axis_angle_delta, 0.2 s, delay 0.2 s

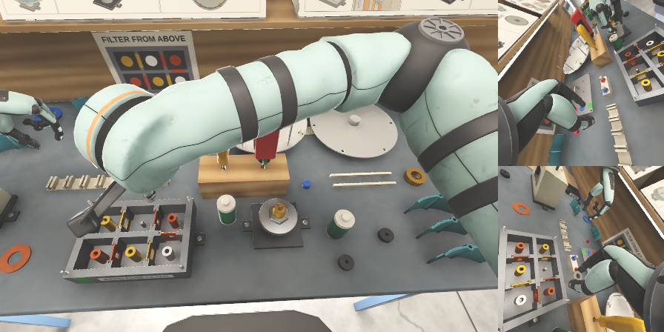R 352 150 1011, -2 -4 -100, 76 65 -4, 5, tips 13 26 105, 13 51 105, 6 38 53. L 459 345 1018, 0 0 -100, -45 89 -1, 13, tips 13 -22 104, 13 -58 105, 6 -36 62. Base. Head -3 46. Camera 144 -1 1348, 59 -4 -81, -5 -100 1

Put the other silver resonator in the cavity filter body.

right position: 0.1 4.4 -6.1; rotation: 0.38 -0.22 0.90 4.1; gripper: 0.0; thumb: 0.1 1.1 -0.3; index: 0.2 -1.0 -0.4; middle: 0.0 0.0 0.0
left position: 0.0 0.0 0.0; thumb: 0.0 0.0 0.0; index: 0.0 0.0 0.0; middle: 0.0 0.0 -0.1
base: 0.0 0.0 0.0
